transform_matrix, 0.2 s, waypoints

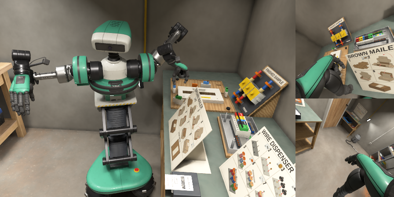R 430 -407 310, 0 0 -100, 100 0 0, 96, tips 15 -12 123, 21 106 124, 4 106 125, -13 107 122, -28 104 102. L 297 349 306, 1 -1 -100, 21 -98 1, 37, tips 15 -11 124, 15 -82 125, 7 -43 74, -10 -40 66, -21 -39 60. Base. Camera 1350 -83 826, -85 20 -49, 21 98 3
right matrix: 0.000 1.000 0.000 0.430 1.000 0.000 0.001 -0.407 0.001 0.000 -1.000 0.310; gripper: 0.096; thumb: 0.015 -0.012 0.123; index: 0.021 0.106 0.124; middle: 0.004 0.106 0.125; ring: -0.013 0.107 0.122; little: -0.028 0.104 0.102
left matrix: 0.977 0.212 0.008 0.297 0.212 -0.977 -0.009 0.349 0.006 0.011 -1.000 0.306; gripper: 0.037; thumb: 0.015 -0.011 0.124; index: 0.015 -0.082 0.125; middle: 0.007 -0.043 0.074; ring: -0.010 -0.040 0.066; little: -0.021 -0.039 0.060
base: 0.000 0.000 0.000

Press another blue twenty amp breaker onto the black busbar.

right matrix: 0.000 1.000 0.000 0.431 1.000 0.000 0.000 -0.407 0.000 0.000 -1.000 0.310
left matrix: 0.977 0.212 0.008 0.297 0.212 -0.977 -0.010 0.349 0.006 0.012 -1.000 0.306; index: 0.016 -0.082 0.125
base: 0.005 -0.004 0.078
